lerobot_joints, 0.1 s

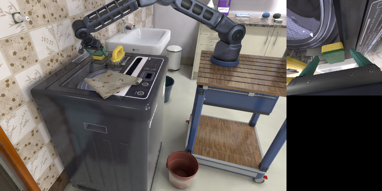R joints -29 59 5 54 -33 88 -50, 960 297 955, 0 -57 -82, 100 0 0, 100. Camera 322 1285 1391, 26 -78 -56, -95 -31 -1
{"j1.pos": -29.3, "j2.pos": 58.8, "j3.pos": 5.3, "j4.pos": 54.4, "j5.pos": -33.5, "j6.pos": 88.4, "j7.pos": -49.9, "grip.pos": 91}

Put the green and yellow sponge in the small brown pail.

{"j1.pos": -29.3, "j2.pos": 59.1, "j3.pos": 5.3, "j4.pos": 55.2, "j5.pos": -33.7, "j6.pos": 87.2, "j7.pos": -49.9, "grip.pos": 91}
